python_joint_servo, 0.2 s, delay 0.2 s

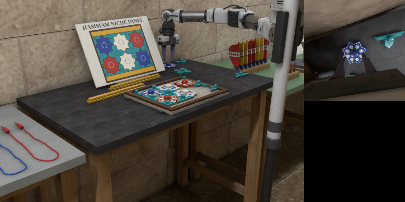R joints 19 94 -95 55 -83 88 -150, 903 100 54, 0 1 -100, 10 -100 -1, 44. Torso joints 619. Base. Camera -694 1164 504, 81 -48 -34, -52 -85 -2
arm.servo_j([0.332, 1.646, -1.654, 0.964, -1.457, 1.542, -2.610])
arm.gripper.move(0.044)
torso.move(0.619)
base.move(0.000, 0.000, 0.000)

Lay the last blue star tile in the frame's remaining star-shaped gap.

arm.servo_j([0.328, 1.624, -1.665, 0.960, -1.470, 1.520, -2.609])
